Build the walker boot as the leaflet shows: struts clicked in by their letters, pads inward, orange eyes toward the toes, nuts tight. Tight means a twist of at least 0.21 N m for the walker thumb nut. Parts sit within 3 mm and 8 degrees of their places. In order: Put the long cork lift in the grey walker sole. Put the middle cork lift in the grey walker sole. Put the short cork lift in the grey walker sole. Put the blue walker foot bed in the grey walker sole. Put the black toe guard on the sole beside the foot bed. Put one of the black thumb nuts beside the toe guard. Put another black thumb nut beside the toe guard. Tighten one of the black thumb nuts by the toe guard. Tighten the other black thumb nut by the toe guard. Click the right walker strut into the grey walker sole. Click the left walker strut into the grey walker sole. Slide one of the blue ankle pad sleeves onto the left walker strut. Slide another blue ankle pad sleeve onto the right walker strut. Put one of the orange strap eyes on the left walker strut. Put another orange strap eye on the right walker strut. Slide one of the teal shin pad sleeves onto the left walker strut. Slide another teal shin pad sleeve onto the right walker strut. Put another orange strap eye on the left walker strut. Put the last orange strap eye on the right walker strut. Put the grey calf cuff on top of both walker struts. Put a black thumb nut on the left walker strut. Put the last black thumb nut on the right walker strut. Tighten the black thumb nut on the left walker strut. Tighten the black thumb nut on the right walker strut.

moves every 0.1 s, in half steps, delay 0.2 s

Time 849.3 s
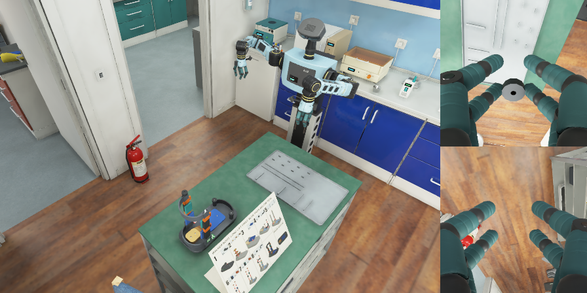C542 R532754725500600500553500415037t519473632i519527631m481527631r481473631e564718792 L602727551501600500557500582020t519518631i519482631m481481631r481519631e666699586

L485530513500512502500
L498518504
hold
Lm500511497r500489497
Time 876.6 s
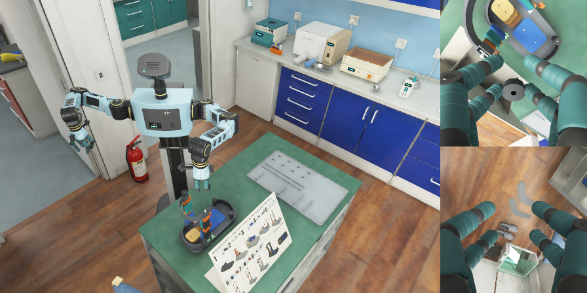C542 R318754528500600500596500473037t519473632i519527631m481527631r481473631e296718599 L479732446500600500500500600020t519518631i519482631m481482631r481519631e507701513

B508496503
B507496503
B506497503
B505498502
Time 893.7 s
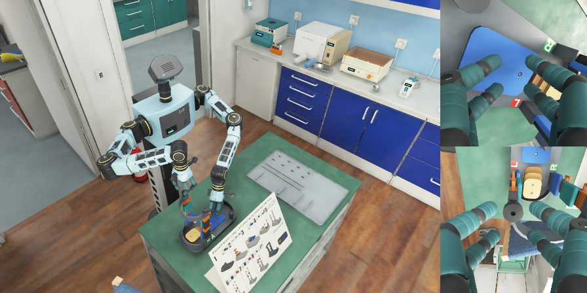C542 R458745454500600500578500437032t519476631i519524631m481524631r481476631e384712457 L491806463490589456480454413024t519520632i519480631m481480631r481520631e515734559

L500530504
L500524504500500500500
L500518504
L500512504
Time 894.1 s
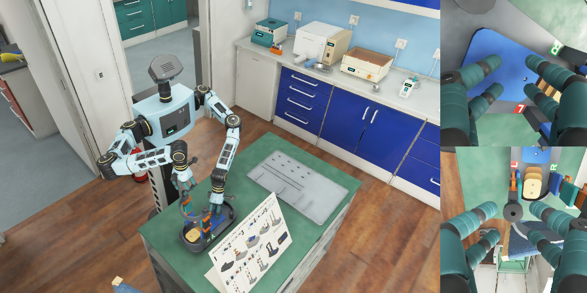C542 R458745454500600500578500437032t519476631i519524631m481524631r481476631e384712457 L491811463490589456480455413024t519520632i519480631m481480631r481520631e514737558

L500510504
hold
Lm500496501
Li500496502
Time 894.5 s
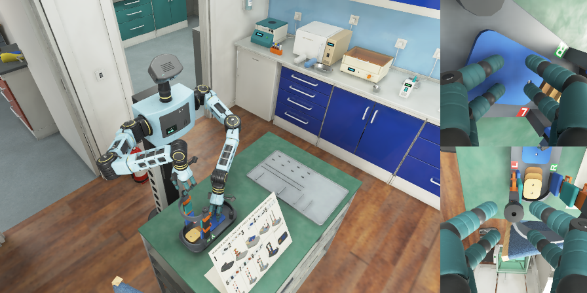C542 R458745455500600500578499437032t519476631i519524631m481524631r481476631e384712457 L491813463490589456480455413021t519520632i519483630m481483630r481520631e513738558

Li500495502m500494502
Li500494502
R500500502500494500500t500505500i500495500m500496500r500504500 Li500493502m500493502
R500502502500486500500
R500506500500470502500m500496500r500504500 Li500492502m500492502
R500510500500450502500t500504500i500495500m500496500r500504500 Li500492502m500492502
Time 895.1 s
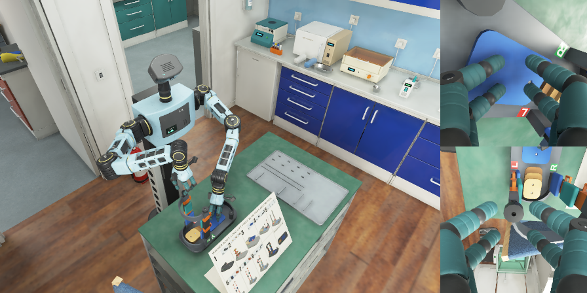C542 R458745455500600500578500438031t519476631i519524631m481523631r481477631e384712457 L491813463490589456480455413020t519520632i519483630m481483630r481520631e513738558

R498514500500438502500t500501500i500498500m500498500r500502500 Li500491503m500491503
R498520502500434500500t500505499i500492498m500493498r500507498
R498524502500446500500t500502499i500497499m500498499r500502499 Li500491503m500491503
R500528502t500506498i500492497m500492497r500508497 Li500490503m500490503
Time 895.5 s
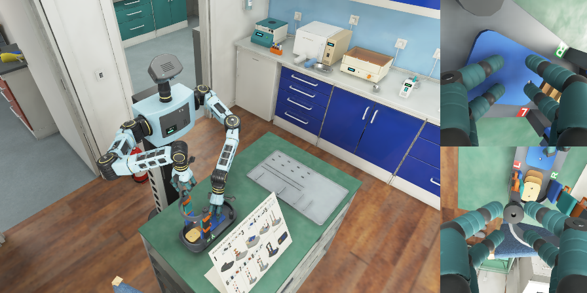C542 R457747454500600500590500457020t519482631i519518631m481519631r481481631e384713457 L491813463490589456480455413021t519520632i519482630m481482630r481520631e513738558

R500526502t500503501i500497501m500498501r500502501 Li500490502
hold
Rt500502501i500499502m500500502r500500502 Li500490502m500490502
Rt500504500i500497501m500498501r500502501 Lm500489502
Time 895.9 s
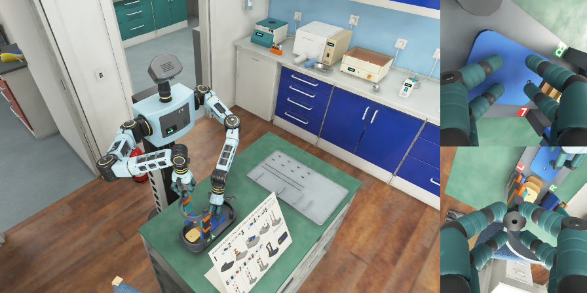C542 R457751454500600500598500479009t519487630i519512630m481513629r481487629e383716456 L491812463490589456480455413022t519520632i519481631m481482631r481520631e513738558

Rt500505500i500496500m500496500r500504500 Li500489502
Ri500495500m500496500r500504500
Rt500504500i500495500m500501500r500504500
Rt500505500i500495500m500501500r500504500 Lm500489503
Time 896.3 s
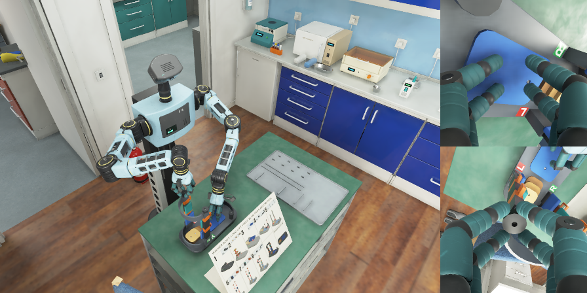C542 R457752454500600500598500479004t519490631i519510631m481513631r481488631e383716456 L491812463490589456480455413022t519520632i519481631m481481631r481520631e513738558

Rt500503499i500495498m500494498r500505498 Li500489503m500488503
Rt500506497i500490494m500487495r500510495 Li500488503
Ri500489494r500510495
Rt500507497i500488494m500487495r500511495
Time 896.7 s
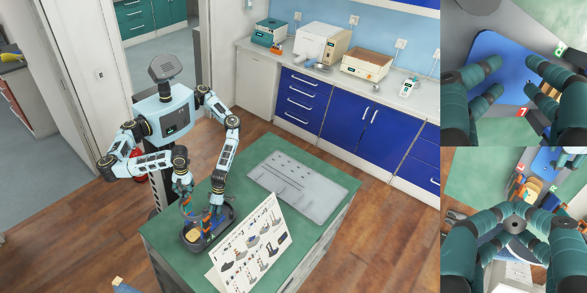C542 R457752454500600500598500479000t519494631i519507632m481512631r481491631e383716456 L491812463490589456480454413023t519520632i519481631m481481631r481520631e513738558

R502498502500526500500e502494500
R502498502500572500500
R502498502500616500500
R500498502500644500500t500506497i500489495m500489495r500510496 Li500488502m500488502
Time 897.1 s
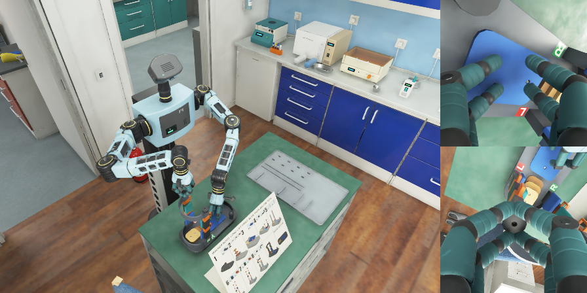C542 R457752454500600500594500467000t519496630i519504630m481507630r481494629e383715456 L491812463490589456480455413023t519520632i519480631m481480631r481520631e513738558

R500498502500652500500t500507497i500488494m500487494r500512495e498490502
R500498502500656500500t499507496i500487493m500486493r500513494
R500498502498656500500
R500498504498656500500i500486493 L500510504
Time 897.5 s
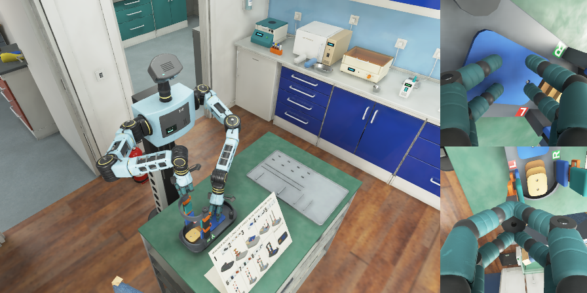C542 R457752454499600500550501413000t519497630i519504630m481507630r481494630e383715456 L491812463490589456480454413023t519520632i519480631m481480631r481520631e513738558

R500498504498656500500t499508497 Lm500487503
R500498504500656500500m500488494r500512494
R500498502500656500500e496490502
R500498502500654500500m500488494r500512494 Li500488503
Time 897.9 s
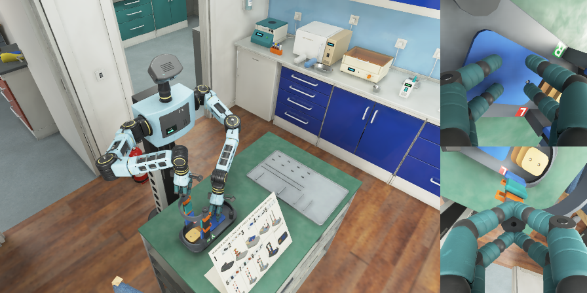C542 R457752454500600500465500407000t519497630i519503630m481505629r481495629e383714457 L491812463490589456480455413023t519520632i519480631m481480631r481520631e513738558

R500500502498654500500m500487494r500512494
R500500504498656500500i500486492
R502500504500656500500t499509495
R502500502500656500500
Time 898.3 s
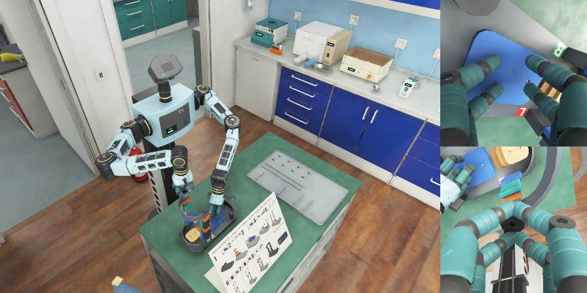C542 R457752454500600500402500478000t519496630i519503630m481505630r481497629e382712457 L491812463490589456480454413024t519520632i519480631m481480631r481520631e513738558

R502500502500656500500 Li500488502
R502500502500656500500r500512494e500488502
R502500502500656500500i500485492
R502500502500656502500
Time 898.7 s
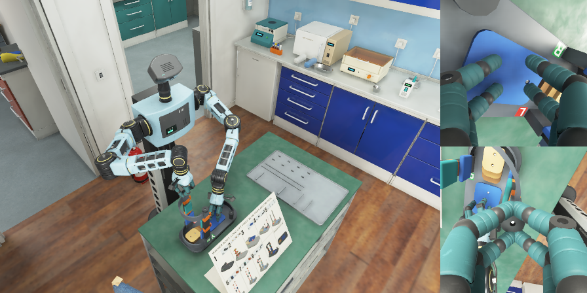C542 R457752454500600500415500552000t519497630i519504630m481506630r481496629e382712457 L491812463490589456480454413024t519520632i519480631m481480631r481520631e513738558

R502500502500656502500
R502500502500656502500
R500500502500628500500
R500500502500582500500
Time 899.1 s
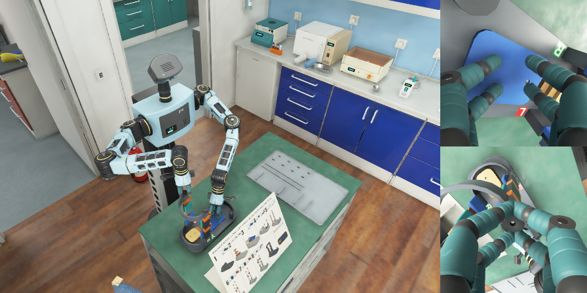C542 R457752455500600500497500600000t519497630i519504631m481506630r481496629e382711457 L491812463490589456480454413023t519520632i519480631m481480631r481520631e513738558

hold
Rt499507497i500487493m500488494r500510495
Rt499508496i500486492m500486493r500512494
Rt499505498i500490495m500490496r500508497
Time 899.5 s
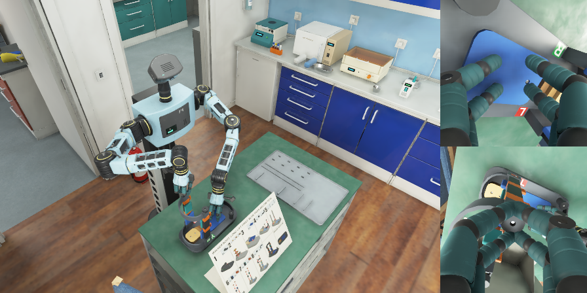C542 R457752455500600500533500595000t519497630i519504631m481506630r481496629e382710457 L491812463490589456480454413023t519520632i519480631m481480631r481520631e513738558

Rt499506497i500489494m500489495r500509496
R500500502500508500500t499505498i500490495m500490495r500508496
R500500502500550500500t499506497i500488494m500488494r500510495
R500500502500596500500t499505498i500490495m500490495r500508496e500490502
R500500502500634502500t499506497i500489494m500489495r500509496
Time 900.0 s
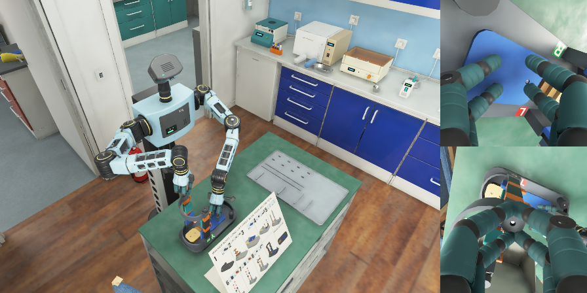C542 R457752455500600500539500592000t519497630i519504630m481506630r481495629e382710457 L491812463490589456480454413024t519520632i519480631m481480631r481520631e513738558

R500500502500640502500r500510496
R500500502500606500500t499501498i500494496m500494496r500505497
R500500502t499493500i500505499m500503499r500495500
Rt499487502i500512501m500509501r500489502
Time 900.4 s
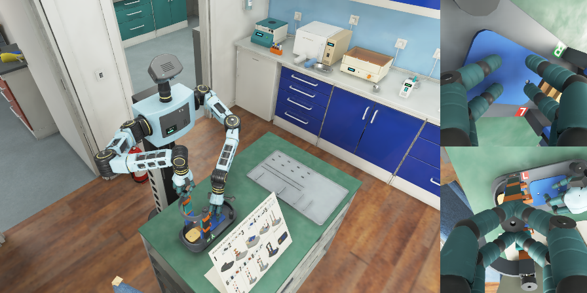C542 R457752454500600500587500550000t519497630i519504630m481506630r481495630e382709458 L491812463490589456480454413024t519520632i519480631m481480631r481520631e513738558

Rt499486502i500514501m500509501r500487502
Rt499488502i500513502m500508501r500486503
Rt500494500r500490501
Rt500499500i500502500m500502500r500497500
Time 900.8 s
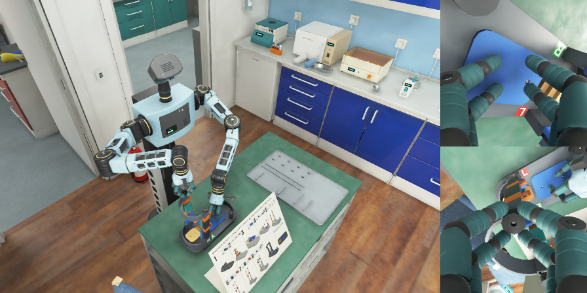C542 R457752454500600500594500535013t518485631i519514631m481514631r481487631e382709458 L491812463490589456480455413024t519520632i519480631m481480631r481520631e513738558

R502500502500492500500t500502500i500499500r500501500
R502500502500452500500
R502500502500404500500r500502500
R502500502500366500500
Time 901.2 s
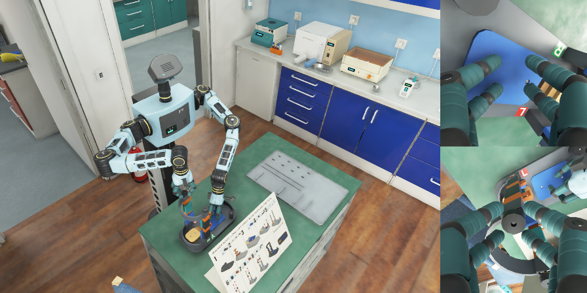C542 R457752454500600500591500541018t518483631i519517631m481517631r481482631e382709458 L491812463490589456480454413024t519520632i519480631m481480631r481520631e513738558

R500500502500350502500
R500498502500346502500e506504498
R500500502500346502500
R502500502500346500500
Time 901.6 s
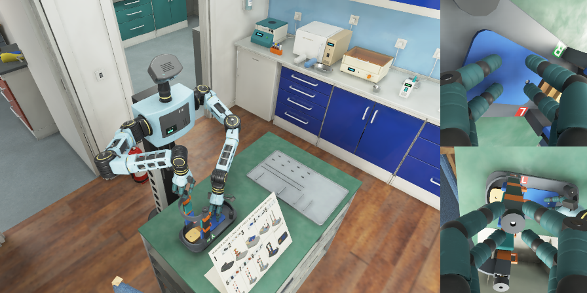C542 R457752454500600500535500594017t518484631i519517631m481517631r481483631e382711457 L491812463490589456480455413024t519520632i519480631m481480631r481520631e513738558

R502500502500346500500
R502500502500344500500e502502500
R500500502500344500500
R500498502500344500500
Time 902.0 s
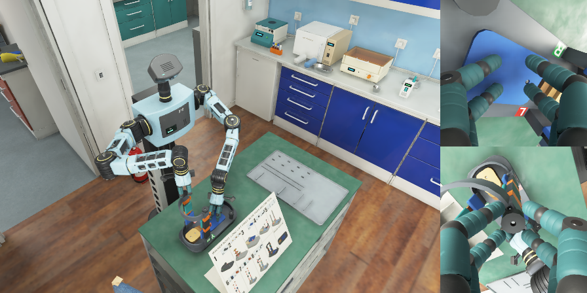C542 R457752454500600500461500592017t518484631i519517631m481517631r481483631e382711457 L491812463490589456480454413024t519520632i519480631m481480631r481520631e513738558

R500498502500344500500
R500500502500344500500
R502500502500346500500
R502500502500346500500e498500500
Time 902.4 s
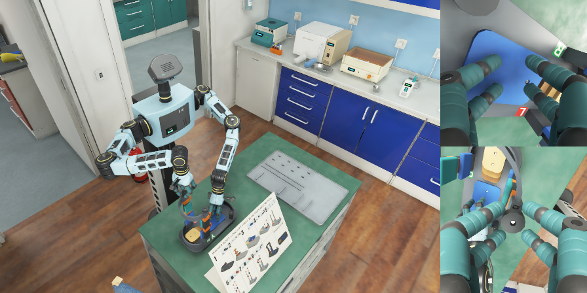C542 R457752454499600500404499528017t518484631i519517631m481517631r481483631e383712457 L491812463490589456480455413024t519520632i519480631m481480631r481520631e513738558

R502500502500346500500
R500500502500344500500
R500500502500344500500
R500500500500344500500
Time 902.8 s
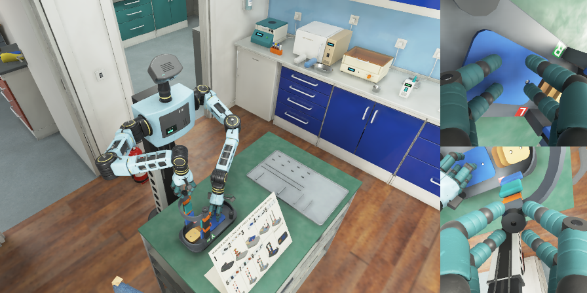C542 R457752455499600500424499435017t518484631i519517631m481517631r481483631e383713457 L491812463490589456480454413024t519520632i519480631m481480631r481520631e513738558

R502498500500344500500
R502498502502344500500
R502500502502346500500e500500500
R502500502500346500500
